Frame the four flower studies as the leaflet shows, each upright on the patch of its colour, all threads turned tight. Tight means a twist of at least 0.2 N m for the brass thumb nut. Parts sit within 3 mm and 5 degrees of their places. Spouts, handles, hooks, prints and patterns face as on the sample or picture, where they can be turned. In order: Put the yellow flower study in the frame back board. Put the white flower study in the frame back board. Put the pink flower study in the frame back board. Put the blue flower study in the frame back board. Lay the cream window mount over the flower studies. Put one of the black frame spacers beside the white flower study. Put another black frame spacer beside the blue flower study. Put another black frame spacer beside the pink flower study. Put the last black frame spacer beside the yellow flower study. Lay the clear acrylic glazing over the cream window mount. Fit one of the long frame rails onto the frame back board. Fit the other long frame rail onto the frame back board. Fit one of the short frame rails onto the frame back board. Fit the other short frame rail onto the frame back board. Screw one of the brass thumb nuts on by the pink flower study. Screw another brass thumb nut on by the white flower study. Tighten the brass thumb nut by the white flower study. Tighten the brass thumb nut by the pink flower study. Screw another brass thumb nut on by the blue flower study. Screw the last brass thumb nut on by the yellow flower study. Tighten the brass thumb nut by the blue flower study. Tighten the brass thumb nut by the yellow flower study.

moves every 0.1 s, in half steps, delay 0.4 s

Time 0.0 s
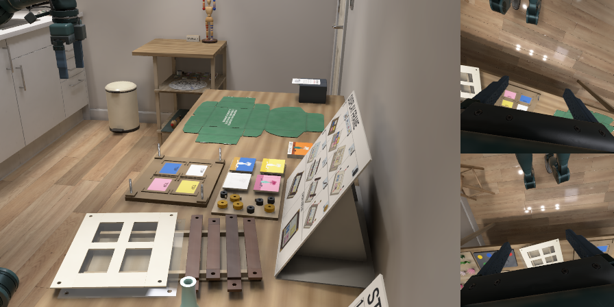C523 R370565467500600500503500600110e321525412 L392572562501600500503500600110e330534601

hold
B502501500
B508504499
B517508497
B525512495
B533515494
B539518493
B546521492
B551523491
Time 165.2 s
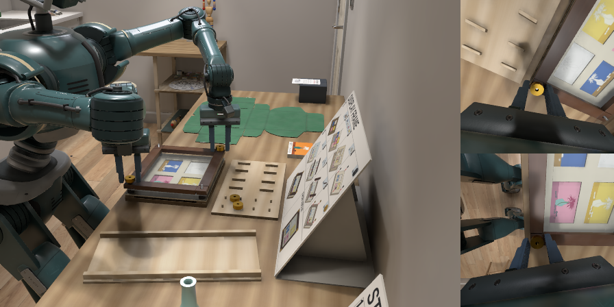C523 R435630517501600500598499519031e450562444 L490630567500600500402500481032e466550634

R500500500500388502500 L500500500500388500500
R500500498500390502500 L500500500500390500500e499490496
R500500500500390500500 L500500500500390500500
R500500500500390500500e501488504 L500500500500390500500
R500500500500388500500 L500500500500388500500
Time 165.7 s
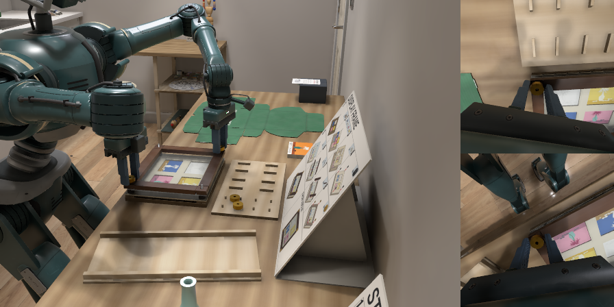C523 R435630517501600500533500594031e450560445 L490630567501600500467500406032e466548633

R500500500500390500500 L500500500500390500500e499486494
R500500500500388500500 L500500500500390500500
R500500500500390500500 L500500500500390500500
R500500500500396500500 L500500500500396500500
R500500500500434500500 L500500500500436502500
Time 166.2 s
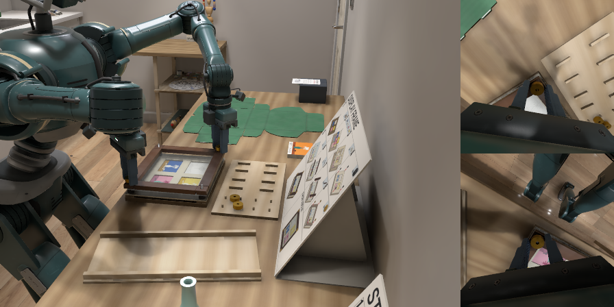C523 R435630517500600500436500576031e450558445 L490630567501600500565499424032e466546632

L500500500500478502500
hold
hold
R500500500500546500489e501496504 L500500500500546500489e500498498
R500500500500592500500 L500500500500592500500
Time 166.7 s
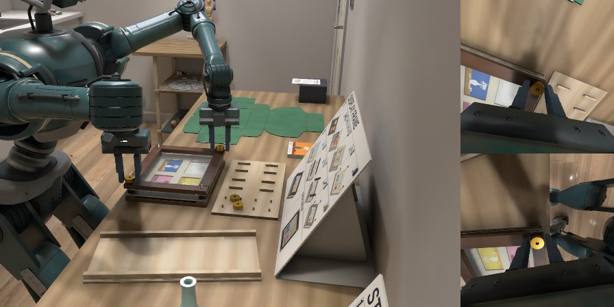C523 R435630517500600500400500497031e450557445 L490630567500600500600500502032e466544631

R500500500500610500500 L500500500500610500500
R500500500500612500500 L500500500500612500500
R500500500500610500500e500504500 L500500500500610500500e501508504
R500500500500610500495 L500500500498610500494
R500500500500610500500 L500500500498610500500
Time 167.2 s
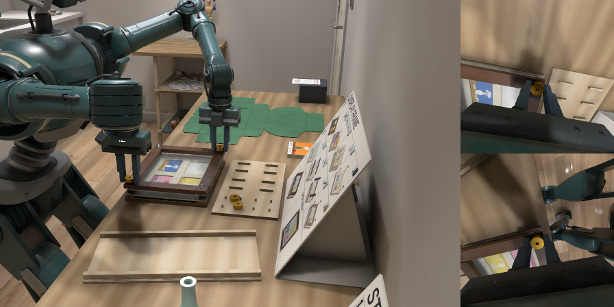C523 R435630517500600500404500528024e450557445 L490630567500600500596500471025e466544631

R500500500500610500500 L500500500500610500500e500506502
R500500500500612500500 L500500500500610500500
R500500500500612500500e500502500 L500500500498610500500
R500500500500612500500 L500500500498612500500
R500500500500610500500 L500500500500612500500e500504502
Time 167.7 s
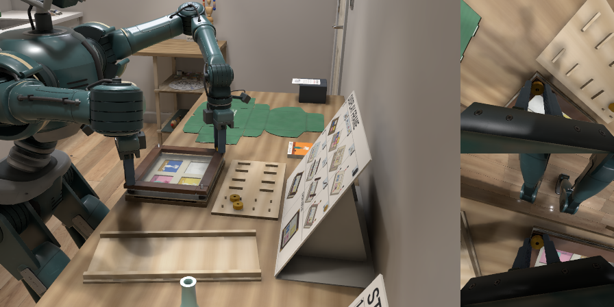C523 R435630517500600500476500597024e450559445 L490630567500600500524500403024e466547633

R500500500500610500500 L500500498500612500500
R500500500500610500500 L500500498500610500500
R500500500500612500500 L500500498498610500500
R500500498500612500500e500504500 L500500498498610500500e500504500
R500500498500612500500 L500500498500612500500
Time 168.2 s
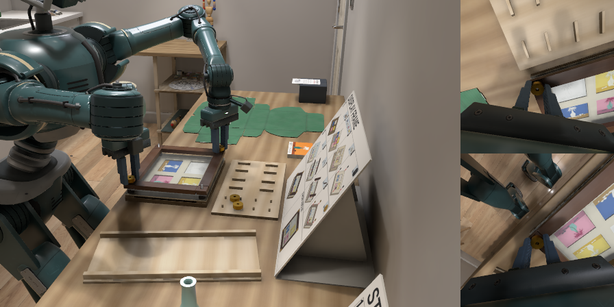C523 R435630517500600500572500569024e450561444 L490630567500600500428500431024e466549633

R500500498500610500500 L500500498500610500500
R500500498500612500500 L500500498500612500500
R500500500500612500500e500506500 L500500498500612502500e500504502
R500500500500610500500 L500500498500610502500
R500500500500610500500 L500500498500610500500
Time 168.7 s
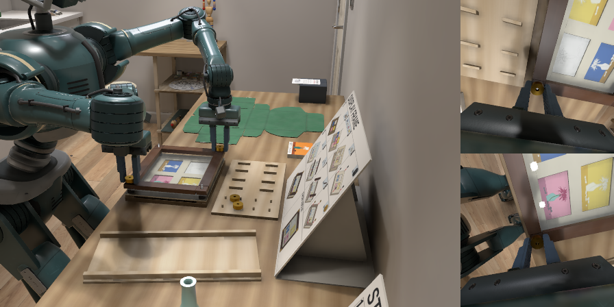C523 R435630517501600500596499473024e450564444 L490630567501600500404501526024e467551634

R500500500500610500500 L500500498498610500500e500502500
R498500500500610500500 L500500498498610500500
R498500500500612500500e500508502 L500500498500610500500
R498500500500612500500 L500500500500610500500
R498500500500610500500 L500500500500612500500
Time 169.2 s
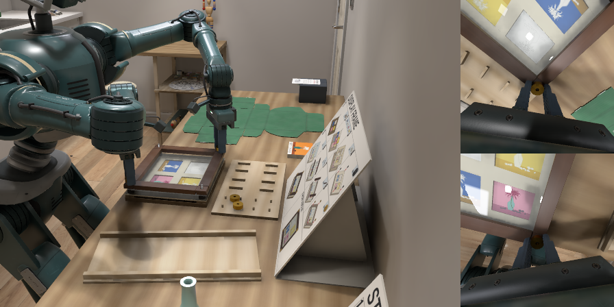C523 R435630517501600500515500401024e450567443 L490630567501600500485500599024e467553635

R500500500500602500500e500508498 L500500500500604500500e500502500
R500500500500564500500 L500500500500564500500
R500500500500524500500
L500500500500504500500
hold
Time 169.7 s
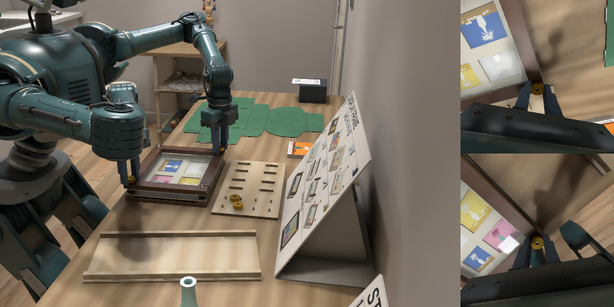C523 R435630517501600499423500437024e450570443 L490630567501600500577500564024e467554635

hold
R500500500500454500510 L500500500500454500510
R500500500500408500507 L500500500500408500507
R500500500500392500500 L500500500500392500500e500492498
R498500500500390502500 L500500500500388500500
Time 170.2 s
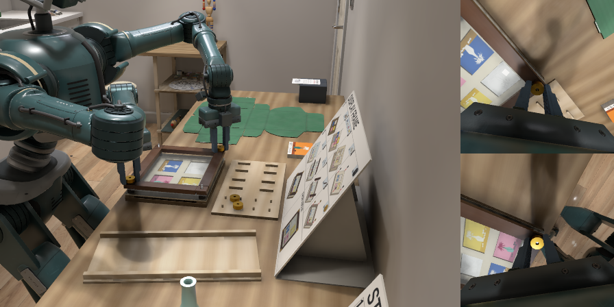C523 R435630517501600499412500453024e450570443 L490630567501600500588499548024e467554635

R498500500500388502500e500484502 L500500500500388500500
R500500500500390500500 L500502500500390500500
R502500500500390498500 L500500500500390500500e500492498
R500500500500390500500 L500500500500390500500
R500500500500392500500 L500500500500392500500
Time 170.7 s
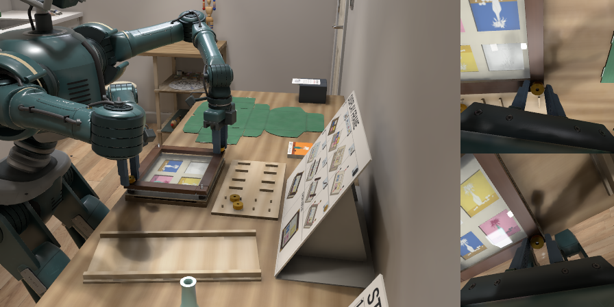C523 R435630517500600500468500405031e450568443 L490630567501600500531500595031e467553635

R500500500500390500500 L500500500500390500500e500492498
R500500500500390500500 L500500500500390500500
R500500500500390500500e501484504 L500500500500390500500
R500500500500390500500 L500500500500390500500
R500500500500390500500 L500498500500390500500
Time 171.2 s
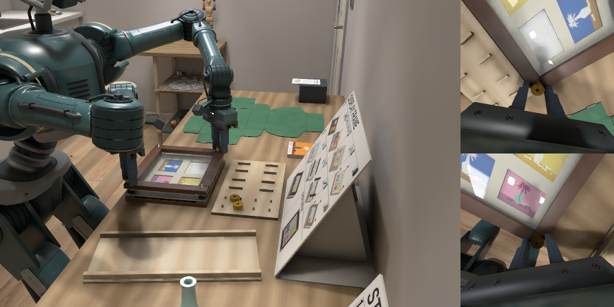C523 R435630517501600500565499424031e450565444 L490630567500600500434500575031e467552634

R500500500500390500500 L500500500500390500500e499492496
R500500500498390500500 L500500500500390500500
R500500500498390500500 L500500500502390500500
R500500500500390502500 L498500500502390500500
R500500500500390502500e500488500 L500500500500390500500e499488496
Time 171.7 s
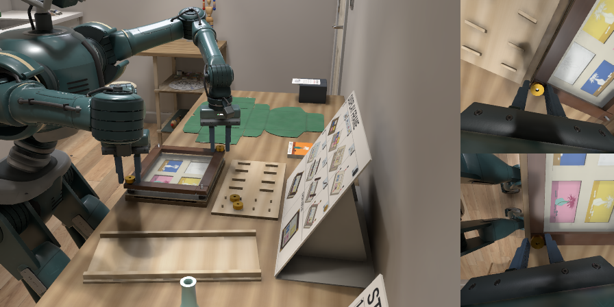C523 R435630517501600500599499517031e450562444 L490630567500600500402500482031e467551634

R500500500500392500500 L500500500500392498500
R500500500500392500500 L500500500500392500500
R500500500500390500500 L500500500500390500500
R502500500500390500500 L500500500500388500500e499488494
R500500500500396500500 L500500500500396500500
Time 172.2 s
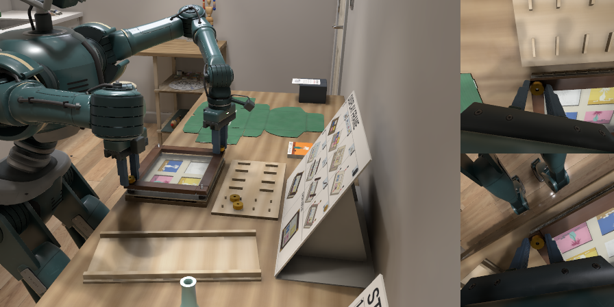C523 R435630517500600500535500594031e450560445 L490630567500600500466500406031e466548633

R500500500500434500500 L500500500502436500500
L500500500502478500500
hold
hold
R500500500500542500481e500496502 L500500500498544500481
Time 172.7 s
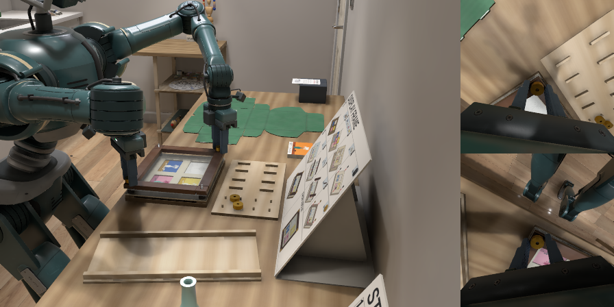C523 R435630517501600500435500576031e450559445 L490630567500600500566499425031e466546632

R500500500500584500500 L500500500498586500500
R500500500500600500500 L498502500500600500500
R500500500500602500500 L500500500500600500500
R500500500500602500500e500504500 L500500500500602500500e500506500
R500500500500602500500 L500500500500602500500
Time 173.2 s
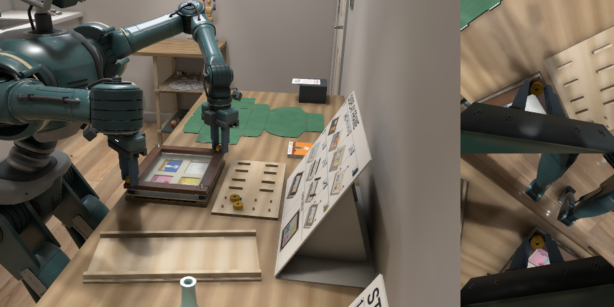C523 R435630517501600500441500581031e450558445 L490630567501600500560500420026e466546632

R500500500500602500500 L500500500500602500500
R500500500500602500500 L500500500500602500500
R500500500500602500500 L500502500500602500500e500502502
R500500500500600500500 L500502500500602500500
R500500500500602500500e500502500 L500502498500602500500
